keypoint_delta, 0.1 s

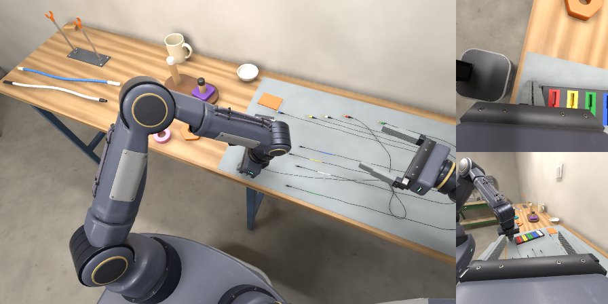R 307 520 301, -76 14 63, 63 -2 77, 110. L -10 727 365, -41 91 12, 28 0 96, 2. Camera 744, -6 86 50, 100 7 0

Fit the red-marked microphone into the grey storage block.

R500500500500500500500500500 L499493499502501499503501508
